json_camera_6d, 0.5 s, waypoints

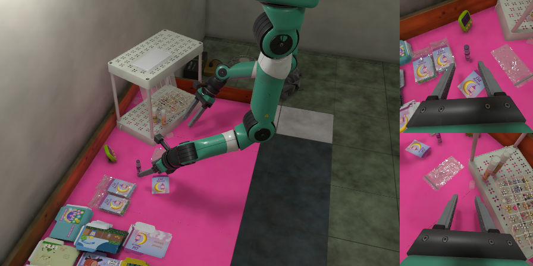R -48 -51 1706, -58 77 28, -46 -59 66, 42. L -182 126 1502, -59 26 77, 58 -53 62, 56. Base. Camera 1162, 1 -75 -66
{"right": {"position": [-0.048, -0.051, 1.706], "rotation": [-0.673, -0.255, -0.694, -0.461, -0.589, 0.664], "gripper": 0.042}, "left": {"position": [-0.182, 0.126, 1.502], "rotation": [-0.566, -0.808, -0.160, 0.579, -0.529, 0.621], "gripper": 0.056}, "base": [0.000, 0.000, 0.000]}

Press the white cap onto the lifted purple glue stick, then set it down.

{"right": {"position": [-0.061, -0.040, 1.714], "rotation": [-0.681, -0.247, -0.690, -0.461, -0.587, 0.665], "gripper": 0.024}, "left": {"position": [-0.190, 0.130, 1.514], "rotation": [-0.566, -0.809, -0.160, 0.579, -0.528, 0.621], "gripper": 0.044}, "base": [0.000, 0.000, 0.000]}
